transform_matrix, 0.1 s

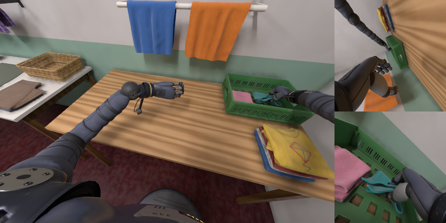R 793 -473 55, 36 2 -93, 93 4 36, 6, tips 14 29 127, 21 50 125, 4 51 126, -12 48 121, -28 49 109. L 585 97 176, 93 -22 -31, 23 97 0, 52, tips 15 -13 124, 21 -80 125, 4 -81 125, -12 -81 122, -28 -83 109. Base. Head 14 48. Camera 127 19 522, 65 16 -74, 24 -97 0
right matrix: -0.044 0.934 0.355 0.793 0.999 0.040 0.019 -0.473 0.004 0.356 -0.935 0.055; gripper: 0.006; thumb: 0.014 0.029 0.127; index: 0.021 0.050 0.125; middle: 0.004 0.051 0.126; ring: -0.012 0.048 0.121; little: -0.028 0.049 0.109
left matrix: -0.301 0.230 0.926 0.585 0.076 0.973 -0.217 0.097 -0.951 0.005 -0.310 0.176; gripper: 0.052; thumb: 0.015 -0.013 0.124; index: 0.021 -0.080 0.125; middle: 0.004 -0.081 0.125; ring: -0.012 -0.081 0.122; little: -0.028 -0.083 0.109
base: 0.000 0.000 0.000
head: 0.243 0.839

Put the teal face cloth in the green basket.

right matrix: -0.034 0.945 0.325 0.792 0.999 0.031 0.017 -0.474 0.006 0.326 -0.946 0.053; gripper: 0.000; thumb: 0.015 0.039 0.124; index: 0.021 0.054 0.126; middle: 0.004 0.055 0.126; ring: -0.012 0.056 0.121; little: -0.028 0.056 0.109
left matrix: -0.301 0.230 0.925 0.585 0.076 0.973 -0.217 0.098 -0.951 0.005 -0.310 0.176; gripper: 0.053; middle: 0.004 -0.080 0.125; little: -0.028 -0.083 0.110
head: 0.240 0.839
